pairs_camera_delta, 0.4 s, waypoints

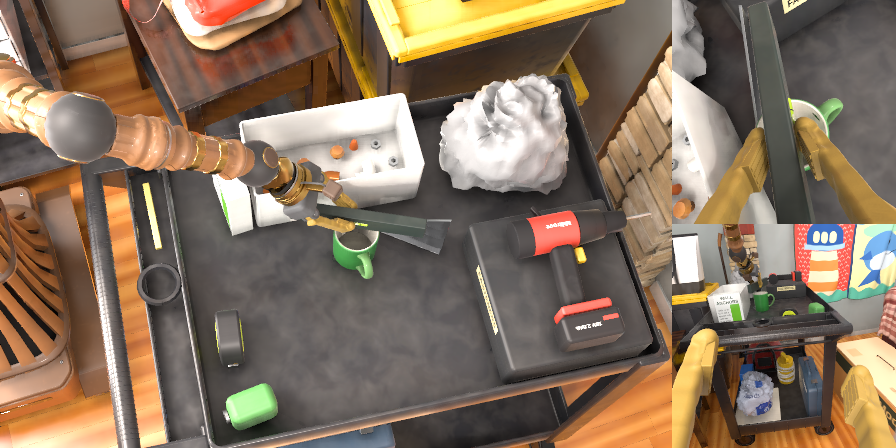R -768 176 1476, 99 -8 14, 9 99 -7, 100. L 15 -14 1663, 66 38 65, -13 91 -40, 19. Camera 2438, 4 -39 -92

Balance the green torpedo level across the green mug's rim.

R: position x=+0 y=+0 z=+0 | L: position x=-1 y=+10 z=+23 rotation rx=+0.0 ry=+0.1 rz=+0.0 grip=-19
